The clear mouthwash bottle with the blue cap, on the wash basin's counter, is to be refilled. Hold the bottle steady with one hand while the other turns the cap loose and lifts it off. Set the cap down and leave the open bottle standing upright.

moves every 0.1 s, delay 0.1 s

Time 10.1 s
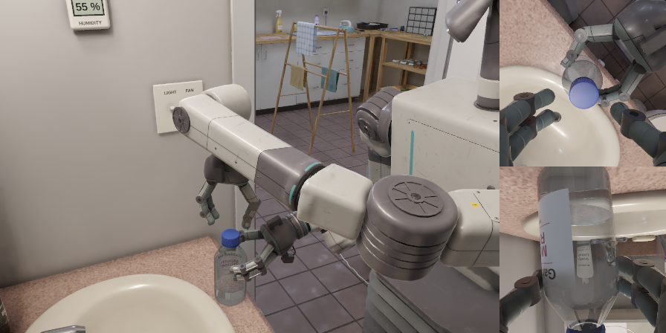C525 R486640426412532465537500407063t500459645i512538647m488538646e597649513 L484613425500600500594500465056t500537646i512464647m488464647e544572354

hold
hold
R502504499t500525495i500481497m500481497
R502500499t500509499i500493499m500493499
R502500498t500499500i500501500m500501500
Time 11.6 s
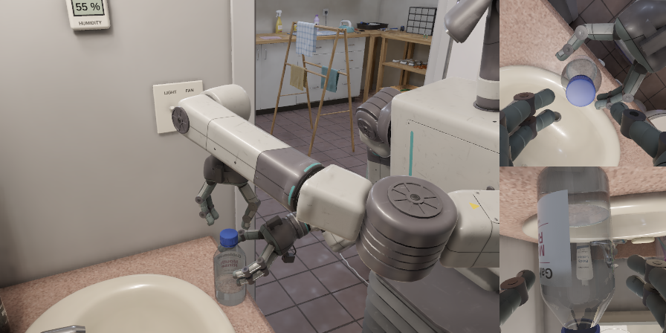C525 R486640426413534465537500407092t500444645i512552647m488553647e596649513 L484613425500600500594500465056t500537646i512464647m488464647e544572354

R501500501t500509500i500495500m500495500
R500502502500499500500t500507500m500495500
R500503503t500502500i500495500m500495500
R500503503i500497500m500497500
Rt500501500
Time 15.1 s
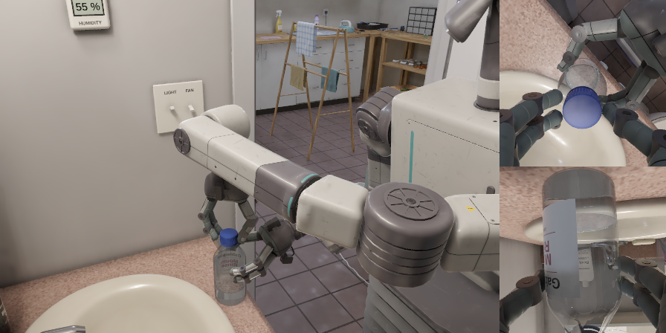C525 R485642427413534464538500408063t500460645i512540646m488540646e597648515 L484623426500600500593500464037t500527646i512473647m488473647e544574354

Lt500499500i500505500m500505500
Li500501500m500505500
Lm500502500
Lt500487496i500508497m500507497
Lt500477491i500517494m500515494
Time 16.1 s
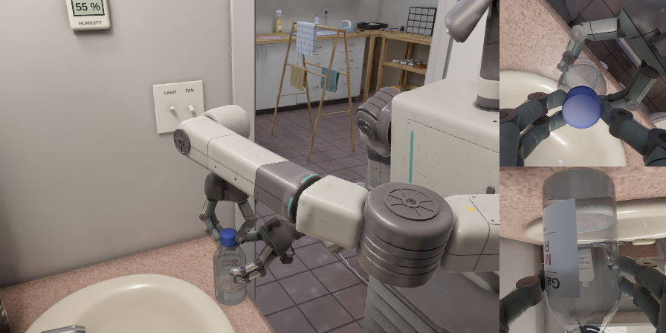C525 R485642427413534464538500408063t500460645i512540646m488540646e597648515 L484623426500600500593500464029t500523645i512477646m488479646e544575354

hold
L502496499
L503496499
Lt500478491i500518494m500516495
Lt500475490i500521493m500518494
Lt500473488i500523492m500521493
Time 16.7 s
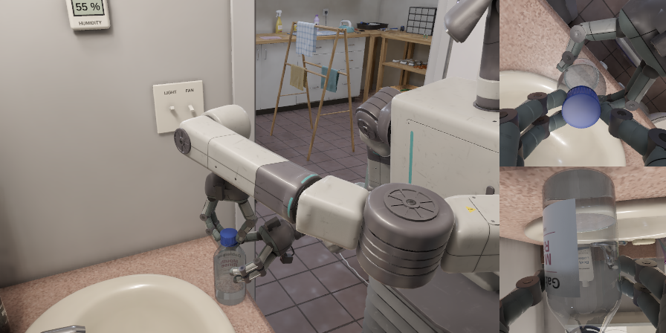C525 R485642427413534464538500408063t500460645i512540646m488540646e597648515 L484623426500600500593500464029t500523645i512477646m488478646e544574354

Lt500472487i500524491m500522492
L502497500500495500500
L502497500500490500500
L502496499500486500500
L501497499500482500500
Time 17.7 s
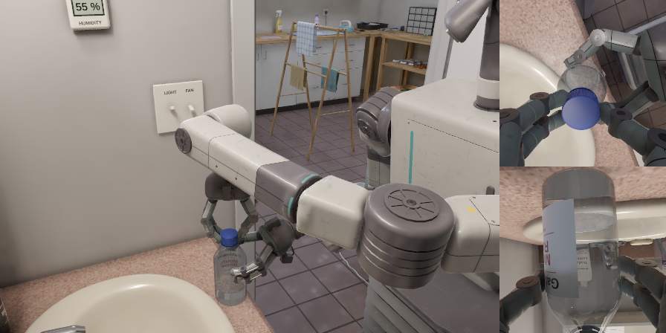C525 R485642427414534462540500408063t500460645i512540646m488540646e596648517 L484623426500600500600500502028t500523645i512479646m488477647e544575354

L501497499500479500500
L502497499500476500500
L502497499500474500500
L502497499500473500500
L501497499500473500500
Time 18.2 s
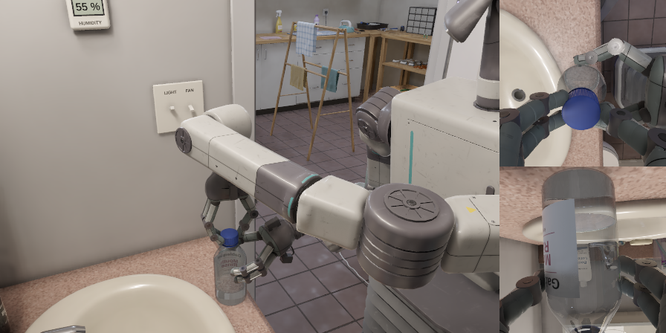C525 R485642427414534463540500408063t500460645i512540646m488540646e596648516 L484623426500600500592500540028t500523645i512479646m488478646e544575354

R501501500500501500500 L502497499500480500500
L502497499
hold
hold
L501497499500485500500
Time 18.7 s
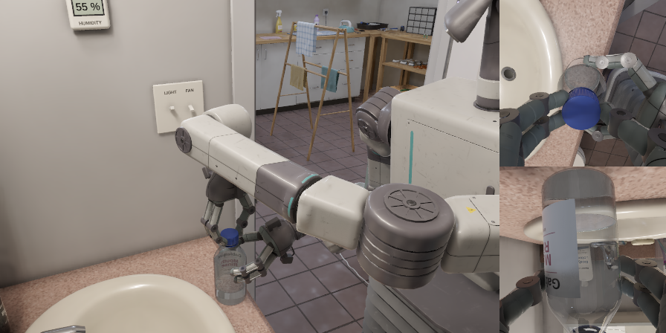C525 R485642427413534464539501408063t500460645i512540646m488540646e597648516 L484623426500600500581500559028t500523645i512479646m488478646e544575354

L501497499500468499500
L501497498500456499500
L501497498500450500500
L501497498500446500500
L501497498500445500500e500504500
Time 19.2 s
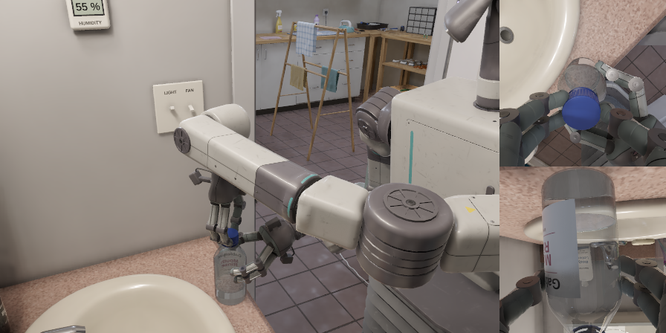C525 R485642427413534464539501408063t500460645i512540646m488540646e597648516 L484623426500600500535500594028t500523645i512479646m488478646e544575354

L501497497499446500500
L502497497499446500500
L502497497500446500500
L502497497500446500500
L502497497500446499500
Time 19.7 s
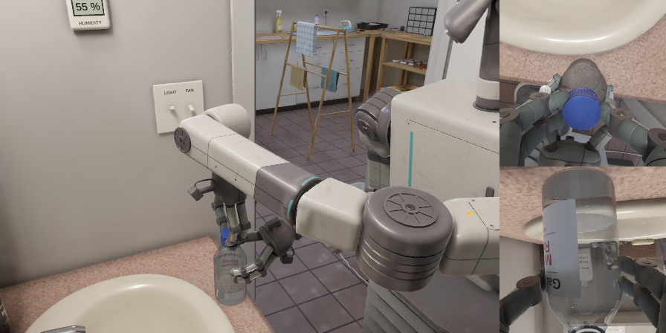C525 R485642427413534464539501408063t500461645i512540646m488540646e597648515 L484622426500600500441500580028t500523645i512479646m488478646e544576354

L503497498500446499500
L503497498499446500500e500505501
L503497498499445500500
L503497499500445499500
L503497499500446499500
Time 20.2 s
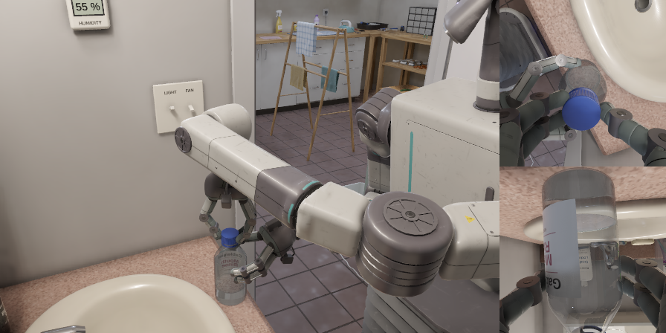C525 R485642427413534464539501408063t500461645i512541646m488541646e597648516 L484622425499600500400499494028t500523645i512479646m488478646e543578353

L503497499500447500500
L503497499500446500500
L503497499500445499500
L503497500500445499500e500496501
L503497500500446500500
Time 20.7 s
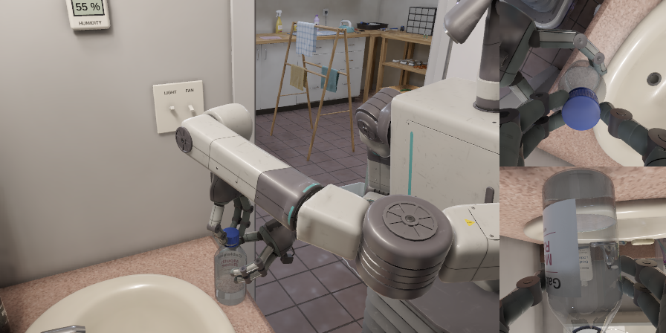C525 R485642427413534464539501408063t500461645i512540646m488541646e597648516 L485622425500600500450500413028t500523645i512479646m488478646e544579353

L503497500500447500500
L502497500500454499500
L502497500500464499500
L502495500500480500500
L502493500500493500500
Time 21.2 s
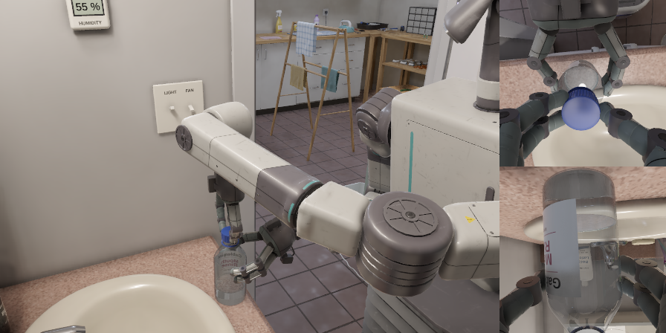C525 R485642427413534464539501408063t500461645i512540646m488540646e597648516 L485621426500600500533500406028t500522645i512479646m488478646e543578354

L502494499
L502496499500500500500
L502498499
hold
L502498499
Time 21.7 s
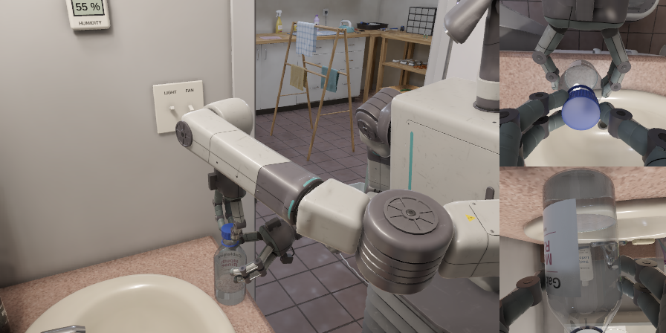C525 R485642427413534464539500408063t500461645i512540646m488540646e597648515 L485620426500600500540500408028t500522645i512478646m488478646e543577354

L502494499
L502490498
R501498500 L505486493500501500500
R500494502 L508485486500502500500
R494491508500502500500 L514492473500504500500
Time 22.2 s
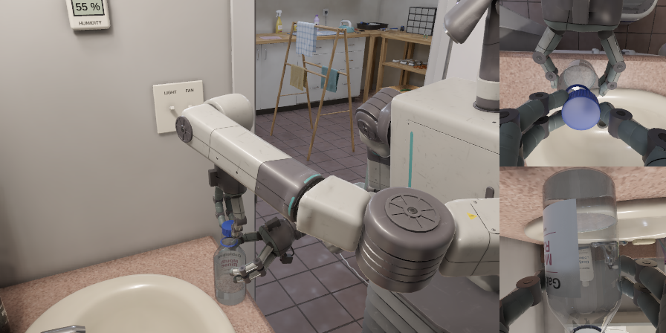C525 R485642427413534464538500408063t500461645i512540646m488540646e596648516 L486616424500600500539500408028t500522645i512479646m488478646e544575350

R487490517500505500500 L520505464500506500500
R480493524500507500500 L518523467500507500500
R473495529500508500500 L514537477500506500500
R468498531500509500500 L508550488500506499500
R465498528500509501500 L505557494500506499500
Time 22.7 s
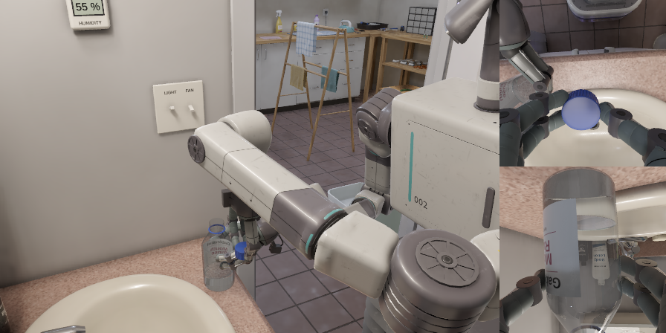C525 R476639437411534472530500405063t500461645i512540646m488540646e593649517 L493624410499600500530500405028t500522645i512479646m488478646e547582335

R464498523500509501500 L504557496500505500500
R463497519501509500500 L503553495500504501500
R462498516501509500500 L503544496500503500500
R464499512500508500500 L502532497500502500500
R473502508500506500500 L502522499
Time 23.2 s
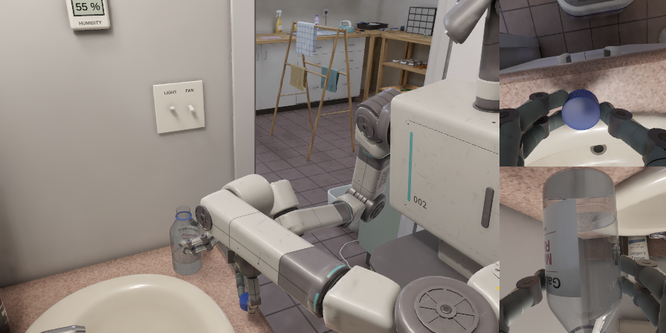C525 R456640450407534487515501401063t500461645i512540646m488540646e580653512 L494652408500600500521500402028t500522645i512478646m488478646e550595332

R484505504500504500500 L502515500
R494505501 L502509500
R499503500 L501504499t500473489m500524490
L501501499
hold
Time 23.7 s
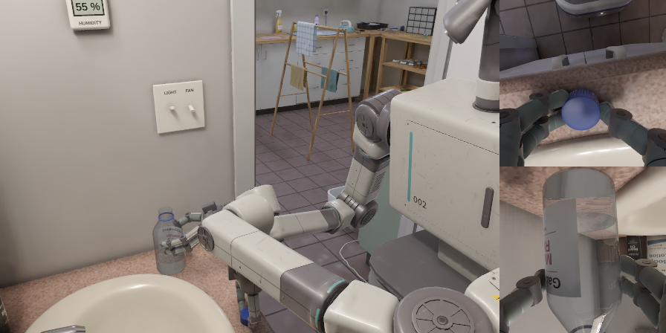C525 R447642452406534492508500400063t500461645i512540646m488540646e574655508 L494661407500600500521500402028t500523645i512479646m488478646e551598332

hold
hold
hold
Rt500524495i500479497m500479497 Lt500479491i500516494m500518493
Rt500508499i500493499m500493499 Lt500493498i500506498m500506498
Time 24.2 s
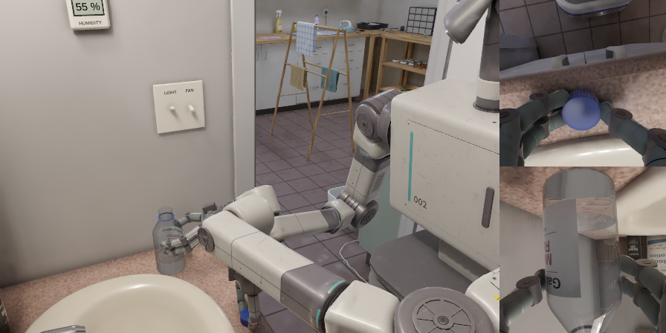C525 R447642452406534492508500400063t500461645i512540646m488540646e574655508 L495661408500600500521500402028t500523645i512479646m488478646e551599333

Rt500499500i500501500m500501500 Lt500501500i500499500m500499500
Rt500499500 Lt500501500i500499500m500499500
Rt500499500i500502500m500502500 Lt500502500i500498500m500499500
Rt500499500i500502500m500503500 Lt500502500i500498500m500498500
Rt500494500i500506500m500506500 Lt500505500i500494500m500495500
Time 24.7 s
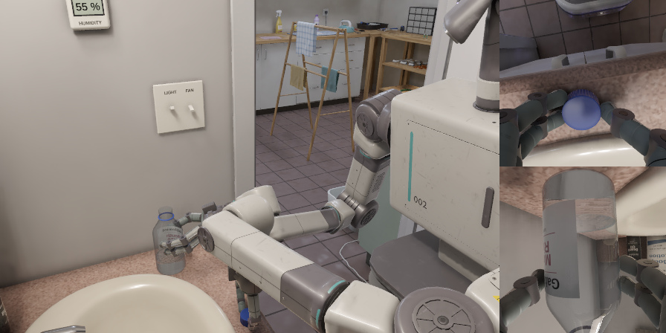C525 R447642452406534492508500400068t500457645i512542646m488542646e574655508 L494661407500600500521500402032t500525645i512477646m488476646e551598333

Rt500488500i500511500m500511500 Lt500510500i500490500m500489500
Ri500509500m500508500 Lt500508500m500491500
Rt500494500i500505500 Lm500494500
hold
hold
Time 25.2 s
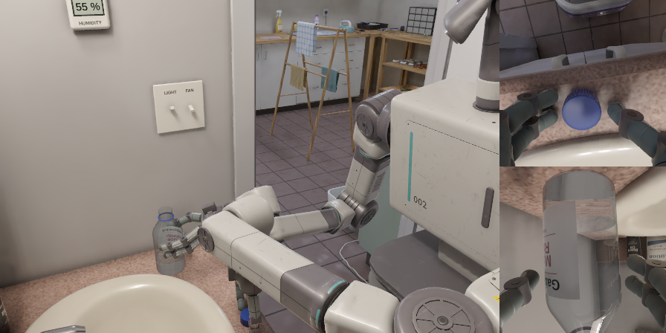C525 R447642452406534492508500400088t500446645i512552647m488551646e574655508 L494661407500600500521500402051t500534645i512467646m488467646e551599332

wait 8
R502498500 L501498500
R505497500 L501494500
R509496500 L502489500
R515496501 L503481499501500502500
R522495501 L506474498501500504500
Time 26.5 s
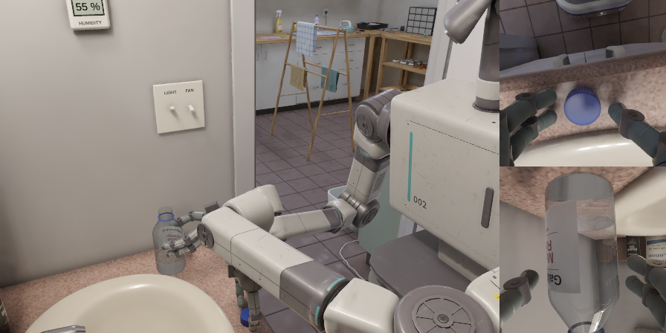C525 R450642453406534492508500400088t500447645i512552647m488552646e577654509 L495657408499600500521501402052t500535645i512466646m488466646e551597332

R529494501 L511467496503500508500
R532494502 L516463494504501512500
R534496502 L519463492505500515500
R533497502 L520466493506500516500
R526497502 L517473495505500513500
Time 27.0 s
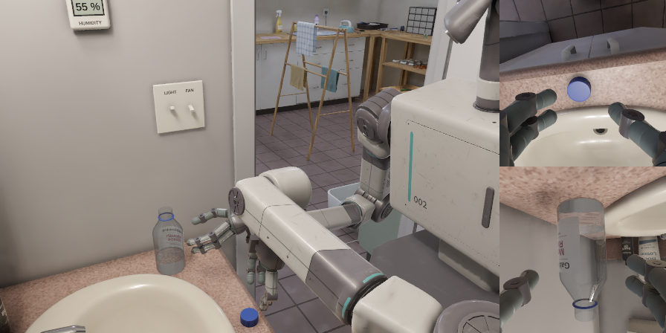C525 R465640453406534492508500400088t500447645i512552647m488552646e588652512 L501641405480598507519511402052t500535645i512466646m488466646e555592320

R517497502 L511483497503500508500
R509499501 L504491498
R503499500 L501497499500500501500
L501499500
L502499500
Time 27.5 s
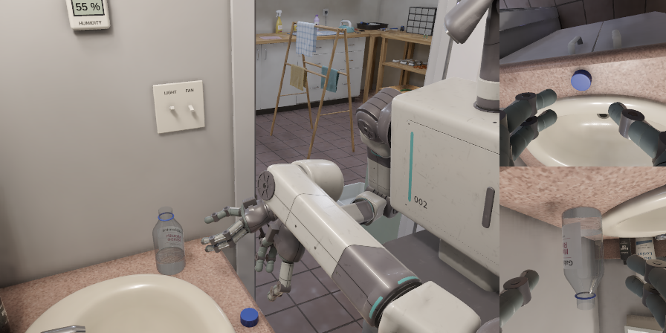C525 R471640454406534492508500400088t500447645i512552647m488552646e596649514 L504635404469595510518516403052t500535645i512466646m488466646e559590312

hold
hold
hold
hold
hold
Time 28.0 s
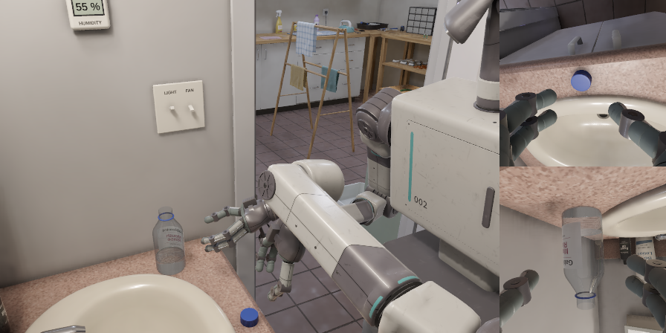C525 R471640454406534492508500400088t500447645i512552647m488552646e596649514 L504635404469595510518516403052t500535645i512466646m488466646e559590312

hold
hold
hold
hold
hold
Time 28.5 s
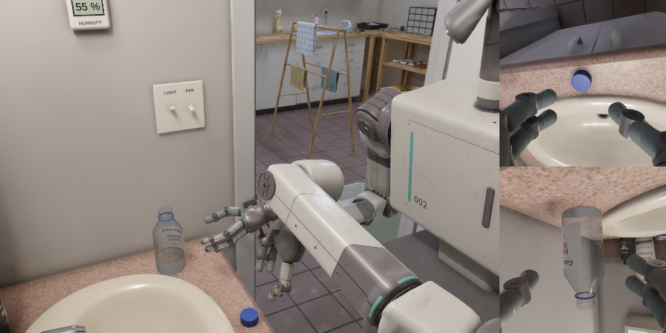C525 R471640454406534492508500400088t500447645i512552647m488552646e596649514 L504635404469595510518516403052t500535645i512466646m488466646e559590312

done
